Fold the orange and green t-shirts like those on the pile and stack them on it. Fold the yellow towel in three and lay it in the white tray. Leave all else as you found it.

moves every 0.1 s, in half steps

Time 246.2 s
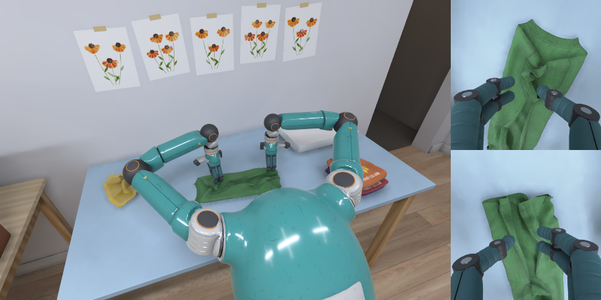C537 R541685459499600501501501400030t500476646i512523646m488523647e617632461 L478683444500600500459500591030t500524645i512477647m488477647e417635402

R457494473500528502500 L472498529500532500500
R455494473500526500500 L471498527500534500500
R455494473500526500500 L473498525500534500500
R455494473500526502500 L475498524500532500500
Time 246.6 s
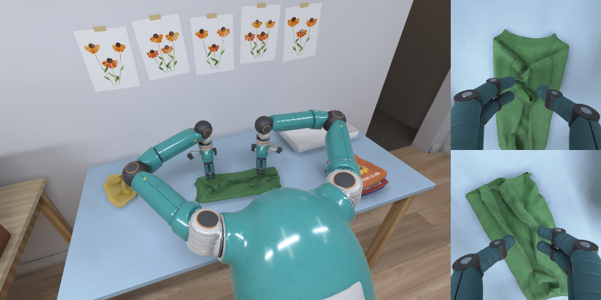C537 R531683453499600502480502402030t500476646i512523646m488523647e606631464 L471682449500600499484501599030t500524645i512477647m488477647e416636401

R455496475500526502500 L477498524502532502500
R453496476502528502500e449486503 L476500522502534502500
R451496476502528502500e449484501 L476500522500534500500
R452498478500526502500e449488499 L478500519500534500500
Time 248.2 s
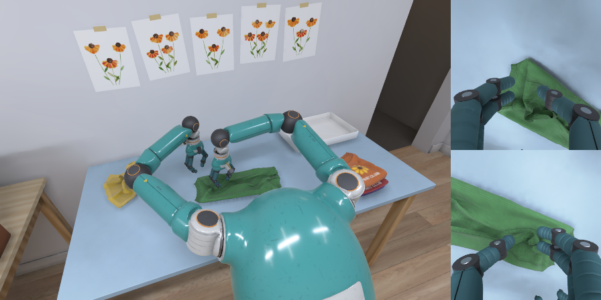C537 R487684437498600506416502446030t500476646i512523646m488523647e560626458 L457684463500600500575500566030t500524645i512477647m488477647e417640402

R446510488500524502500 L488510509502532500500
R446512488500524502500 L490512509502532500500e497500497
R446512490501524504500 L491512506500534500500
R446512490501524504500 L493512506500534500500
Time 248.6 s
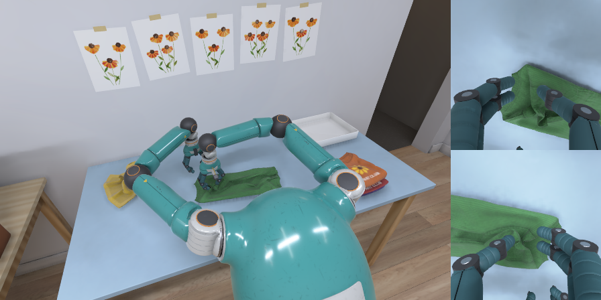C537 R476686435498600507408501460030t500476646i512523646m488523647e549627453 L455686464500600500588500548030t500524645i512477647m488477647e416641402

R444514490500524502500 L493516506500532500500
R442516491500524502500 L493514506500532500500
R445516492500524502500 L495514503500532500500
R456512496501520504500e462504470 L496512501502526502500
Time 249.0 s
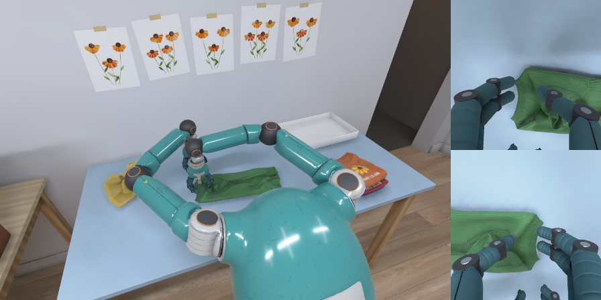C537 R464690433498600508402500478030t500476646i512523646m488523647e538630446 L453690465500600500597500524030t500524645i512477647m488477647e416643402

R470508496500512502500 L498508500502518502500
R485504497500506502500 L500504500500508500500
hold
hold
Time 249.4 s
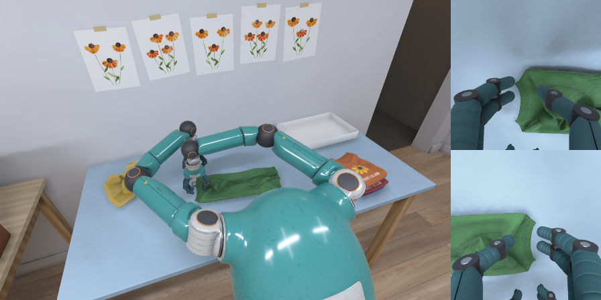C537 R460691433498600508401499484030t500476646i512523646m488523647e535630442 L453691465500600500599500516030t500524645i512477647m488477647e416644402

hold
R500506500 L502506500
R500514500 L502512500
R502522502 L504520499
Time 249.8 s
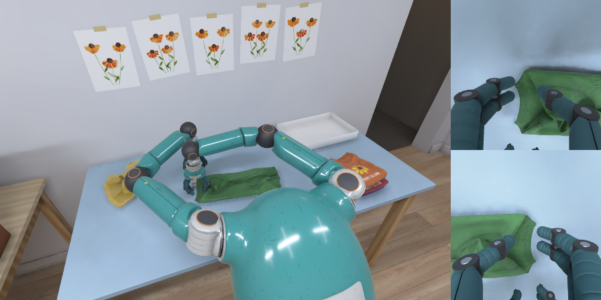C537 R460693433497600508401499484030t500476646i512523646m488523647e535631443 L454693465500600500599500516030t500524645i512477647m488477647e416644402

R504528501m500501500 L506526499
R504532501498500498500 L506530499
R504532501 L506530499
R502530502 L506530499500502498500
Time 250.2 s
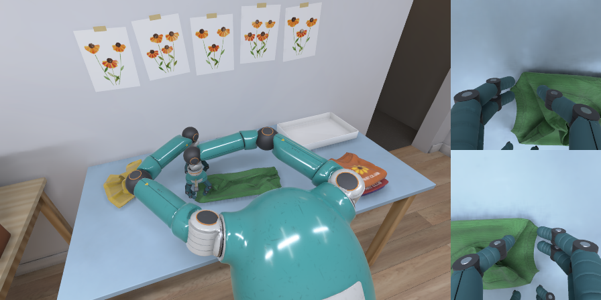C537 R461700433498600507401499484030t500476646i512523646m488524647e535635444 L455699465500600500599500516030t500524645i512477647m488477647e416647402

R502528502 L507528496
R502524500 L505524497500500500500
R502518500 L504516499
L502508500
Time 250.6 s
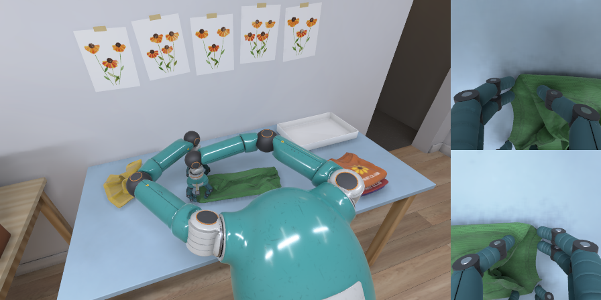C537 R461705433498600507401499484030t500476646i512523646m488524647e535638445 L456704464500600500599500516030t500524645i512477647m488477647e416649402

hold
R500500500
hold
R500500502498500500500 L500502500
R500502502 L500504500
R500504500 L500506500
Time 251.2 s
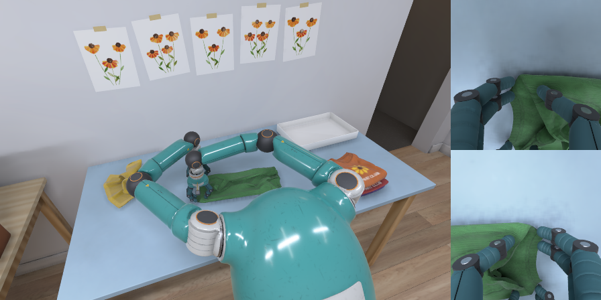C537 R461705433498600506401499484030t500476646i512523646m488524647e535638445 L456704464500600500599500516030t500524645i512477647m488477647e416650402

R500506500 L500506500
R500508500 L500506500
R500506500 L500506500
R500506500 L500506500
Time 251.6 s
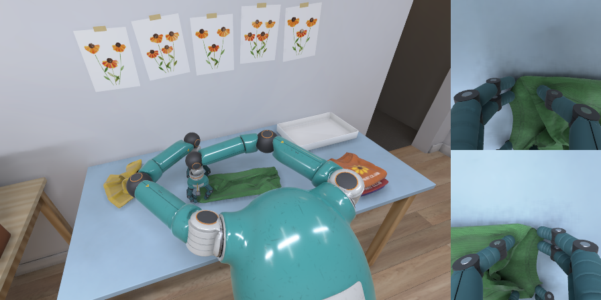C537 R461706433498600506401499484030t500476645i512523646m488524647e535639445 L456705464500600500599500516030t500524645i512477647m488477647e415650402

R500506500
R500506500m500499500 L500504500
R500506502t500506499i500496499m500495499 L500506502t500495499i500505499m500505499
R502506502t500513496i500490497m500490497 L502506502t500488496i500510497m500510497
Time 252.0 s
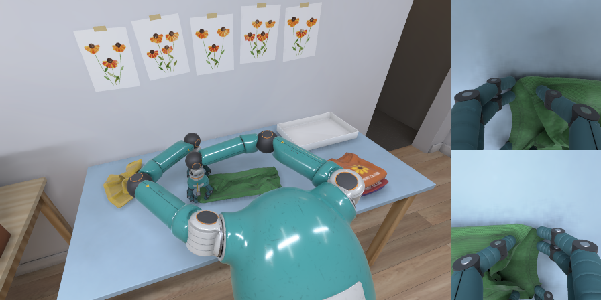C537 R462706433498600507401499484025t500479645i512521646m488521646e535639445 L456706465501600500599499516025t500521644i512479646m488479646e416651402

R504506501t500522491i500483494m500482494 L504506501t500478491i500518494m500518494
R504504501t500528486i500477491m500477491 L504506501t500472486i500523491m500523491
R504502501t500520490i500483493m500483493 L504502501t500480490
R506502501t500510496i500490497m500490497 L504502501t500489496i500511497m500511497
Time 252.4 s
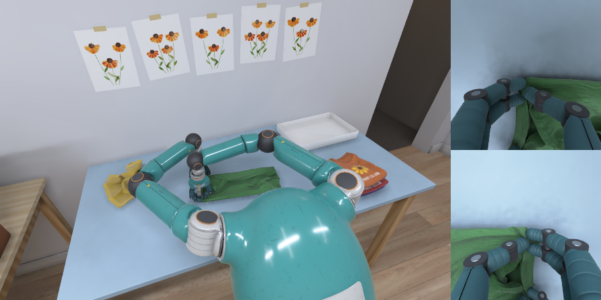C537 R463707433498600507401499484000t500496639i512508642m488508642e536640446 L457707465500600500599500516000t500505639i512492642m488492642e416651402

R506504501t500507498i500493499m500493498 L504502501t500491498i500509498m500509498
R504506501t500508497i500492498m500492497 L504504501t500491497m500510497
R504506501t500508497i500491497m500491497 L506506501
R507506503t500510495i500489496m500489496 L506506501t500492497
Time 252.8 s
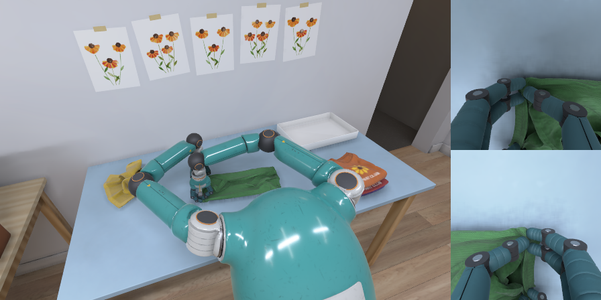C537 R463707434498600507401499483000t500496640i512509644m488508644e537640447 L458707465500600500599500516000t500505640i512492644m488491644e416651403

R507506503t500511495i500488496m500488496 L507506503m500510497
R507506503t500515492i500485494m500485494 L507506503t500488494i500512495m500512495
R507506503t500519488i500481491m500481491 L506508501t500481489i500519491m500519491
R507508503t500521487m500480490 L506508501t500480487i500520490m500520490
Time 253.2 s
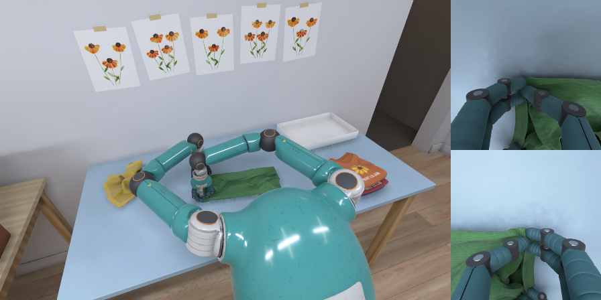C537 R464707434497600507401499484000t500496640i512508644m488508644e538640448 L459706465500600500599500516000t500505641i512492644m488492644e417651404

Ri500480490 L504506501t500479487i500521490m500521490
R504506501m500480490 Lt500479486i500521489m500521489
hold
Lt500478486m500521489
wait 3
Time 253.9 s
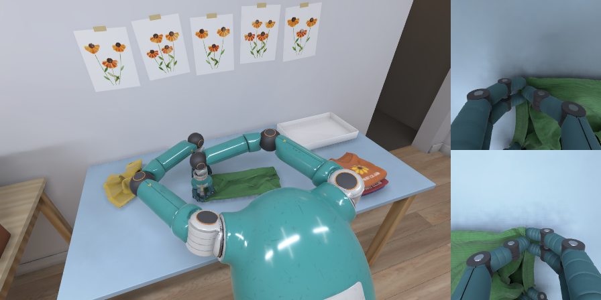C537 R465707434497600507401499484000t500497640i512508644m488508644e539640448 L460706465500600500599500516000t500504641i512492644m488492644e417651404

R506498501502500500500 L509498502
R515488501504500499500 L517488502
R525474502504500501500t500521486m500479489 L526474504
R531462501504500501500i500480489 L532462505498500500500i500521489
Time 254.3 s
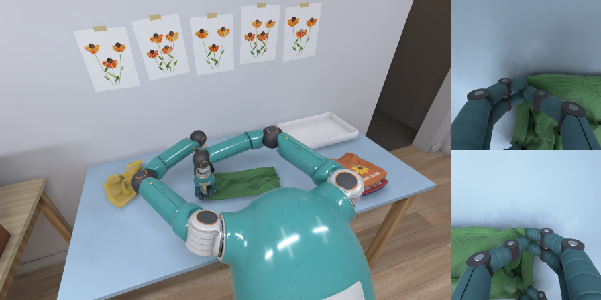C537 R468704434497600509401499484000t500496641i512507644m488507644e541637450 L463704466500600500599500516000t500504641i512493644m488493644e419650406

R533458503 L534460507
R536460504 L536462506
R536462506500500500500 L536462506
R536462506 L536462506
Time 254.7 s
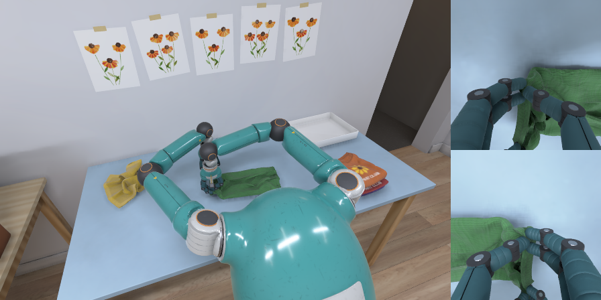C537 R477694435497599510401498484000t500496641i512507644m488507644e548632454 L472694467500600499599500516000t500504641i512493644m488493644e424646410

R536462506 L536462506
R536462506e533468509 L536462506
R536464506e533472509 L538464506
R538464506 L538464506
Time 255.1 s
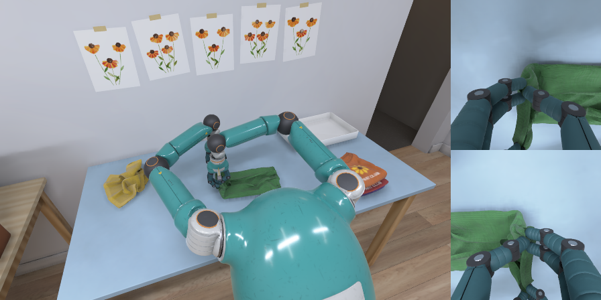C537 R484687436497599510401499484000t500496641i512507644m488507644e556626456 L479687468500600499599500516000t500504641i512493644m488493644e429643415

R538464506 L536462506
R536464506 L536464506e528470516
R536464506 L538464506e528458514
R539464508 L538464506e531462511
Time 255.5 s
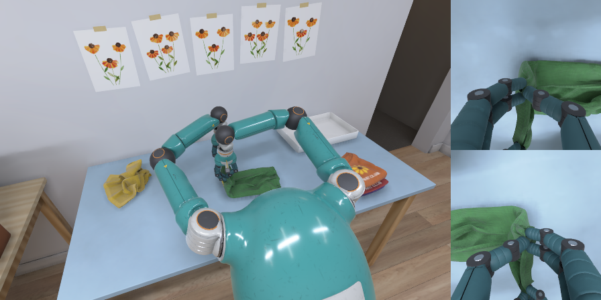C537 R492679438497599510401499484000t500496641i512507644m488507644e564622458 L487678469500600499599500516000t500504641i512493644m488493644e436636419

R538464506 L539464508
R538464506 L539464508e536470514
R538464506 L538464506e532460507
R536466506 L536466506e532466507
